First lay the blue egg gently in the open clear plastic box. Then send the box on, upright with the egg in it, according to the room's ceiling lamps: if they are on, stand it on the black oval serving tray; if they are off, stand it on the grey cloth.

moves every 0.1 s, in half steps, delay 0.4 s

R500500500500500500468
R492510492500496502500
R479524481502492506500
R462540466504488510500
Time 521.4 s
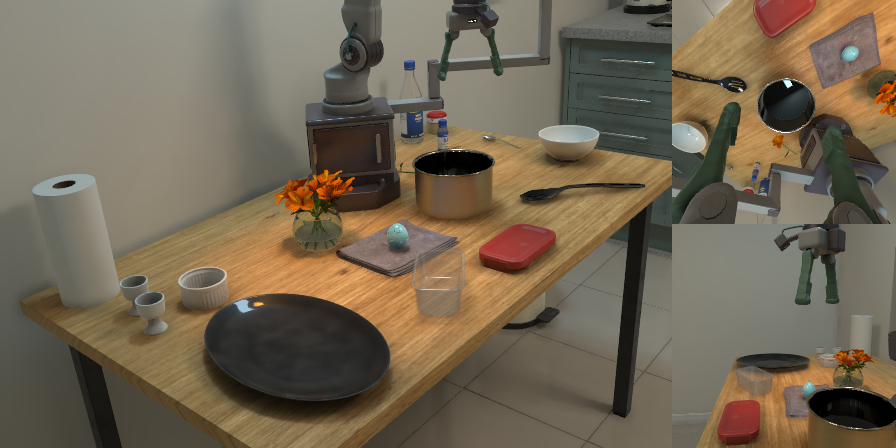C524 R561586616500600499400500496100

R448556454507482514500
R439566447507478516500
R437568445507476516500
R437566443507476516500
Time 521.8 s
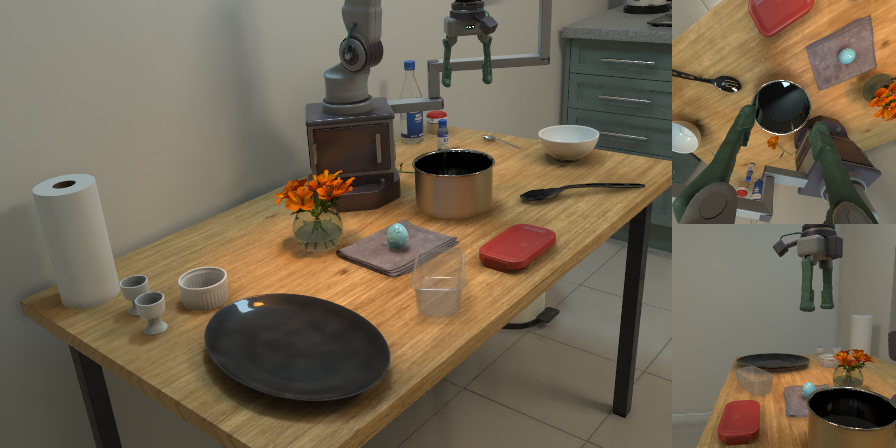C524 R558589613497600500400497492068

R437568443505478518500
R437570443505480516500
R439570445505480514500
R441572445505480514500
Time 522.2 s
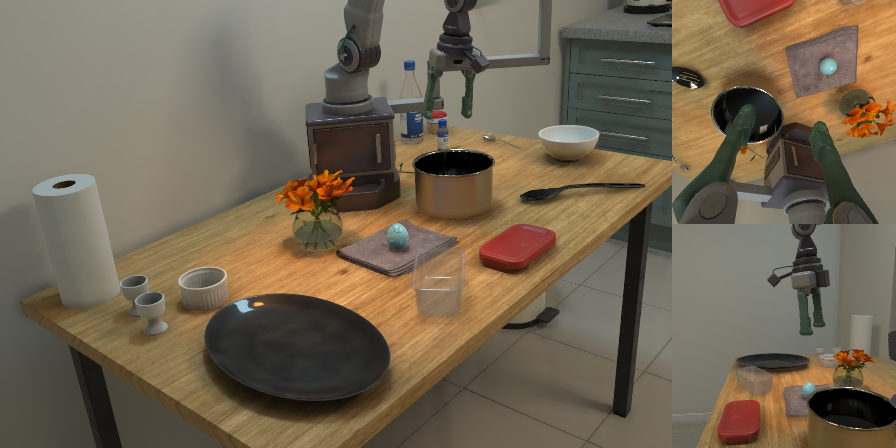C524 R545603602486599505404487475068

R446576448505478516500
R450582452505476518500
R458584462505474518500
R471574473505476518500
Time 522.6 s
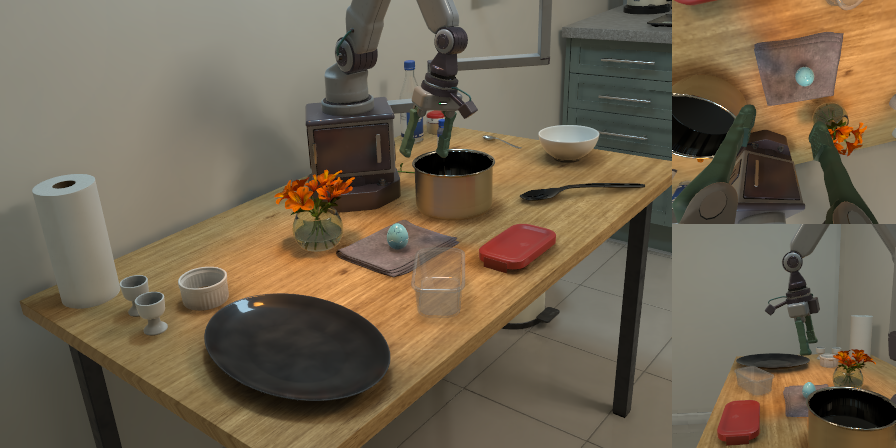C524 R532618590474596507411479460068

R485556485505480514500
R496534494502488508500
R500514498500494504500
hold
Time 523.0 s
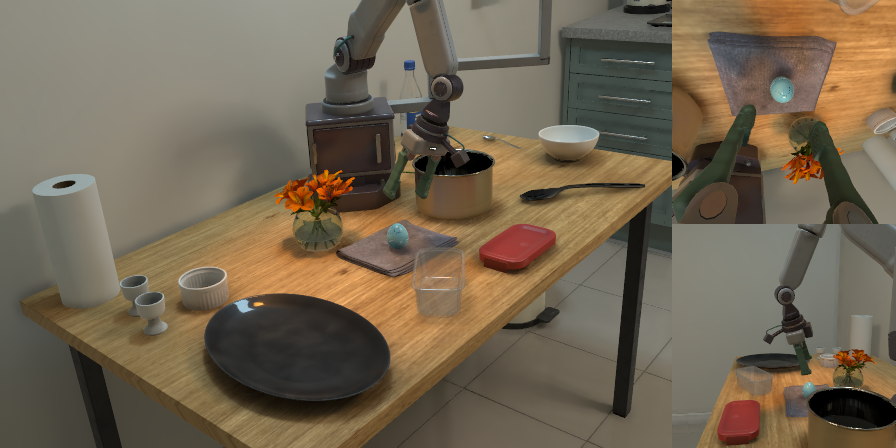C524 R522636581461592506422471444068

hold
R502502500
R502514504
R502528506
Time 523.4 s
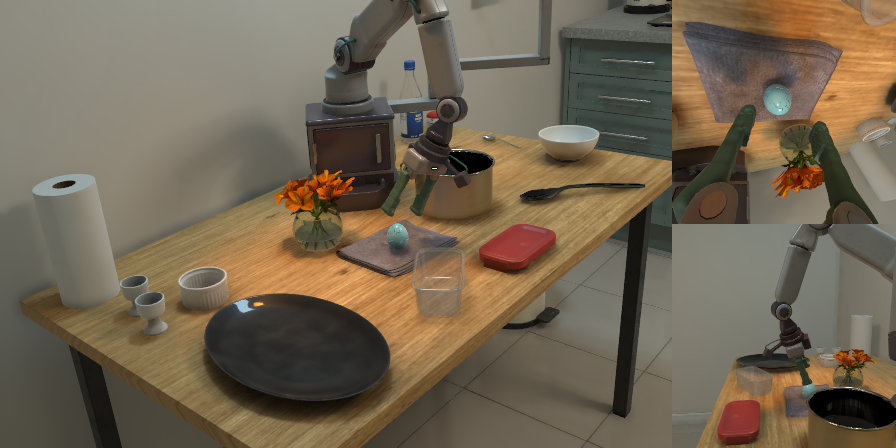C524 R521642579455589505429468438068

R492544506
R480552503
R476548503
R480538503
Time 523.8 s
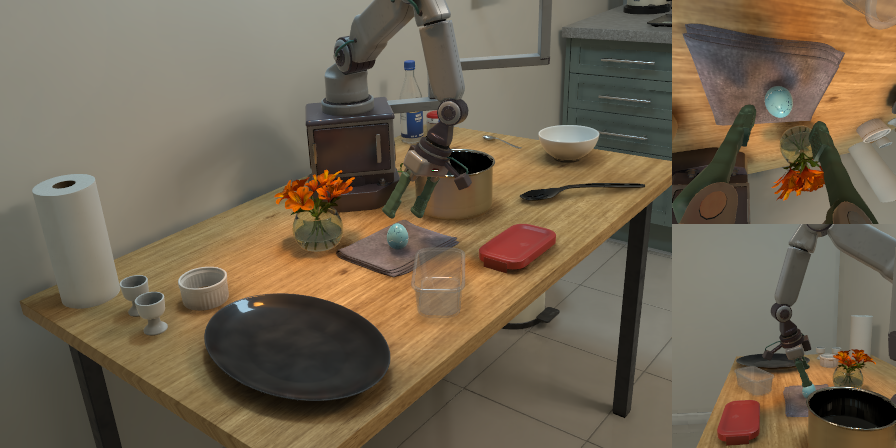C524 R521644580455589505429468438068

R486530503
R490522500
R494510500
hold
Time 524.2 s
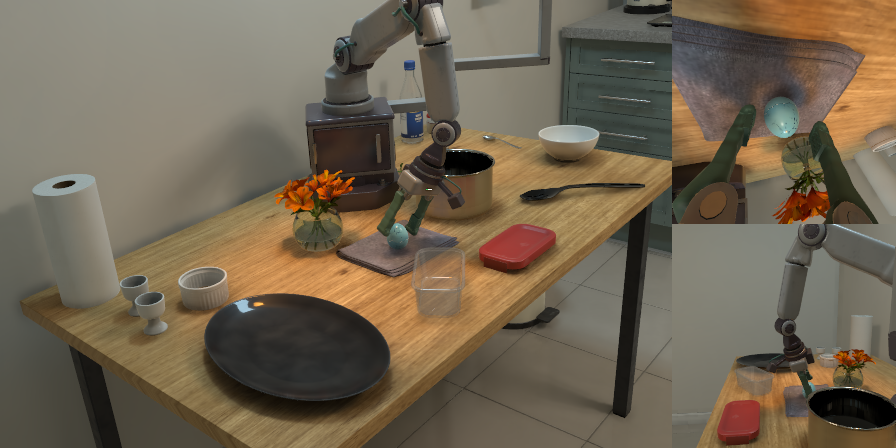C524 R517654581455589505429468438068

hold
R500502500500500500488
hold
hold
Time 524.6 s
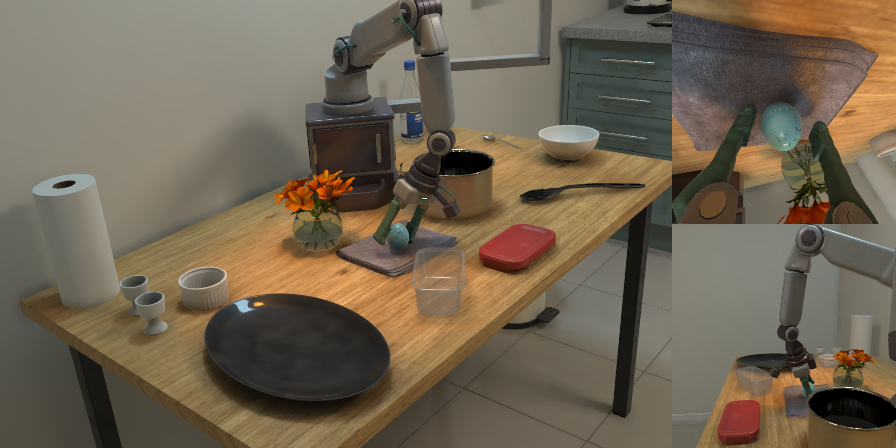C524 R516658581456589505429468438068

hold
hold
R500500500500500500484
hold
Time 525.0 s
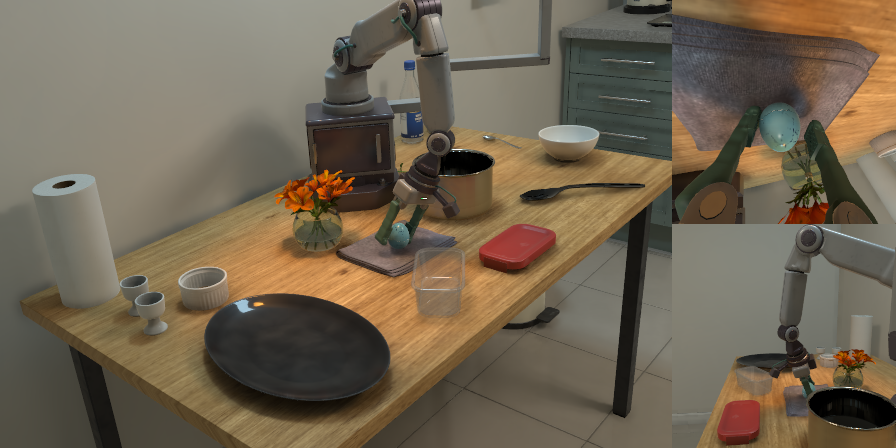C524 R516658581456590505429468438056

hold
hold
R500488496500498500500
R502468490500490498497
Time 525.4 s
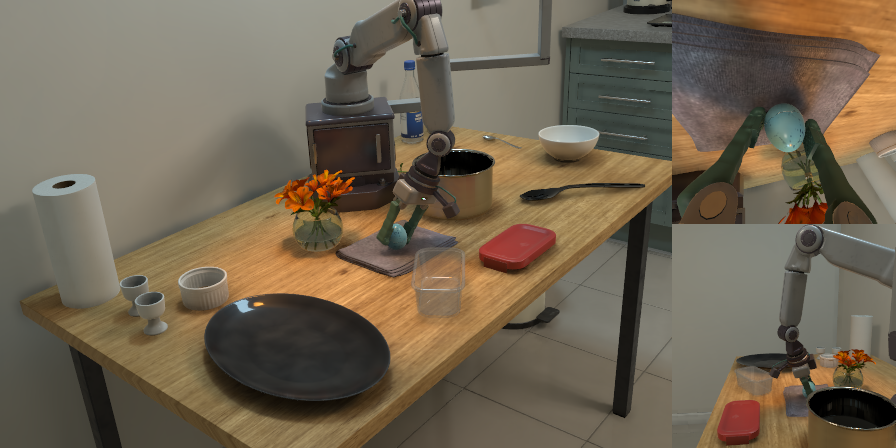C524 R516658581456590505429468438043

R505446480502482496500
R510428465504474492500
R514426449506468492500
R519438431506464490500
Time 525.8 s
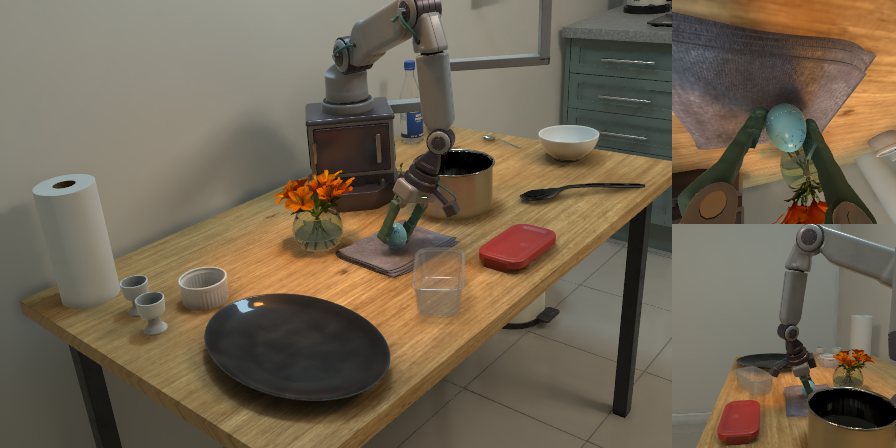C524 R516656580456590504429468437042

R524458413506464490500
R527478401506464490500
R529494395506464492500
R531504390506464492500
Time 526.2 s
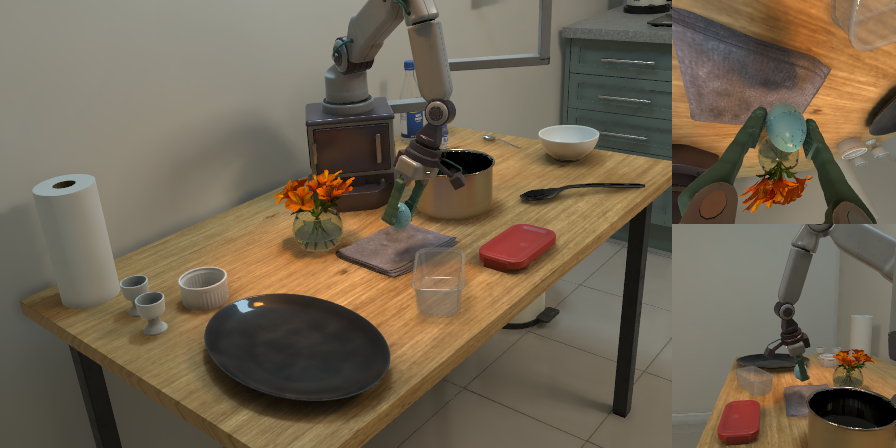C524 R518642572461592498442474423042

R529508393504466490500
R525506403502470490500
R524506415502474492500
R519506433502480494500
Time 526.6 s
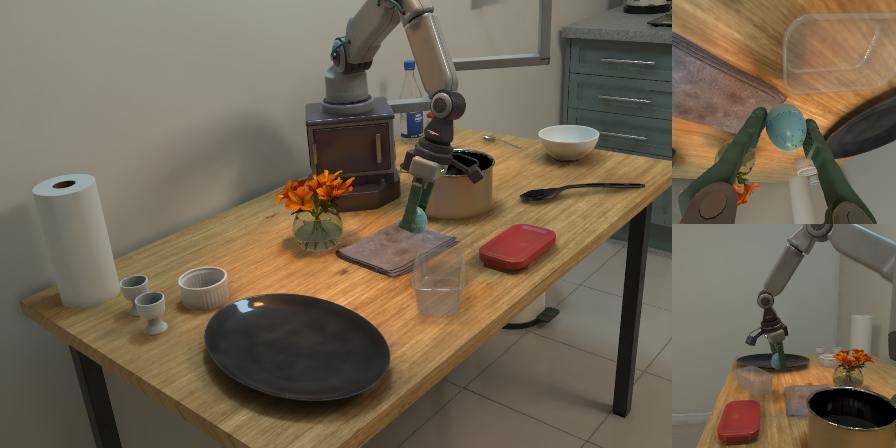C524 R524637550468595494463481409042

R512504455500486496500
R505502478
hold
hold
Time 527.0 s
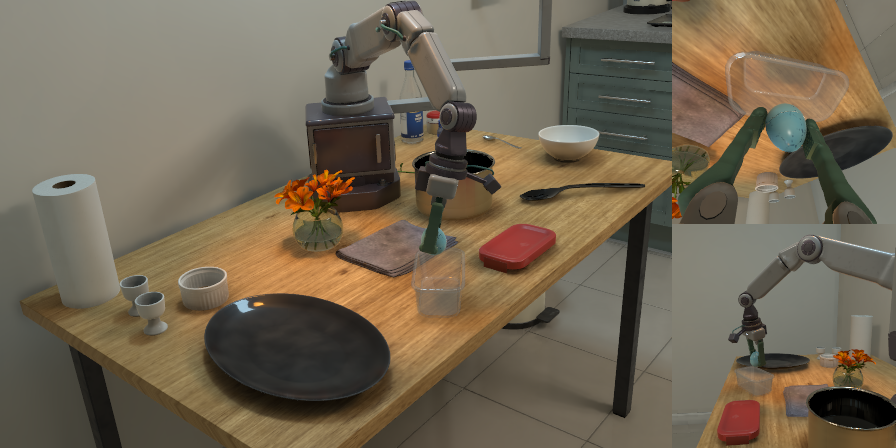C524 R529639531476597491481486403042

hold
R502516500
R500534500500498500500
R500552500
